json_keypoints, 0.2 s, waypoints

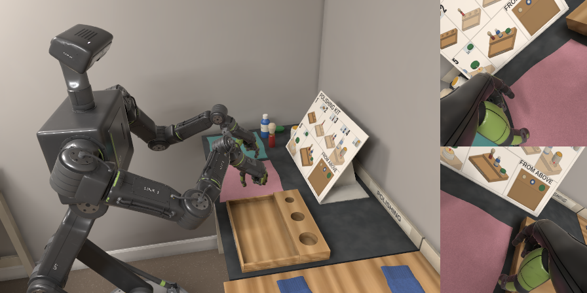R 517 126 71, 0 14 -99, 100 2 0, 37, tips 15 11 124, 15 82 125, 6 43 74, -10 40 66, -21 39 59. L 510 319 69, 0 0 -100, -100 -3 0, 38, tips 15 -10 124, 15 -84 126, 6 -44 75, -10 -40 66, -21 -39 60. Base. Camera 404 -964 880, 0 86 -51, 100 -3 -7
{"right": {"points": [517.3, 109.5, 189.6, 488.9, 125.6, 70.7, 545.8, 126.5, 70.8], "thumb": [14.9, 10.9, 124.5], "index": [15.1, 82.1, 125.5], "middle": [5.9, 43.4, 73.9], "ring": [-9.9, 40.4, 65.7], "little": [-21.3, 39.5, 59.4]}, "left": {"points": [509.4, 319.1, 188.9, 480.3, 317.7, 68.9, 538.7, 319.5, 69.0], "thumb": [15.4, -10.2, 124.5], "index": [15.1, -83.6, 125.6], "middle": [6.4, -43.5, 74.6], "ring": [-9.8, -40.0, 66.5], "little": [-21.3, -39.0, 59.8]}, "base": [0.0, 0.0, 0.000]}

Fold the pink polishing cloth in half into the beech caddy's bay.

{"right": {"points": [512.9, 120.5, 179.7, 482.7, 135.5, 60.7, 542.7, 136.9, 60.8], "thumb": [14.6, 8.9, 124.3], "index": [14.7, 84.7, 125.3], "middle": [5.9, 43.5, 74.0], "little": [-21.0, 39.6, 59.7]}, "left": {"points": [504.9, 329.9, 183.9, 474.8, 327.9, 64.0, 534.9, 329.7, 63.9], "thumb": [15.4, -8.7, 124.5], "index": [15.1, -84.7, 125.5], "middle": [6.0, -43.5, 74.2], "ring": [-9.9, -40.1, 66.3], "little": [-21.4, -39.1, 59.5]}, "base": [-0.5, 0.1, 0.000]}
